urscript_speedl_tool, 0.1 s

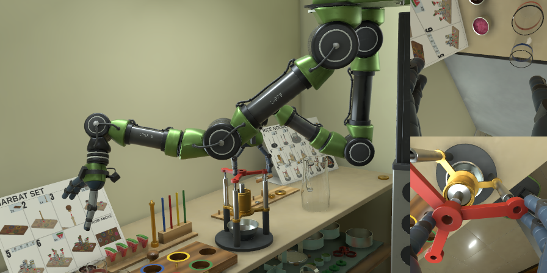R 140 485 1766, 2 100 -1, 98 -1 18, 105, tips 0 -60 145, 12 63 146, -12 61 147. L -378 469 1380, -48 87 8, 51 35 -79, 126, tips 0 75 145, 12 -74 147, -12 -74 147. Base. Camera 744, -1 20 98, 100 5 0

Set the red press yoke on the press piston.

speedl(in_tool([-0.001, 0.000, 0.029, 0.00, 0.00, 0.00]), a=5) # right
rq_move(74) # right
set_thumb([0.000, 0.000, 0.000]) # right
set_index([0.000, 0.000, 0.000]) # right
set_middle([0.000, 0.000, 0.000]) # right
speedl(in_tool([0.000, 0.000, 0.000, 0.00, 0.00, 0.00]), a=5) # left
rq_move(0) # left
set_thumb([0.000, 0.000, 0.000]) # left
set_index([0.000, 0.000, 0.000]) # left
set_middle([0.000, 0.000, 0.000]) # left
set_base([0.000, 0.000, 0.00])
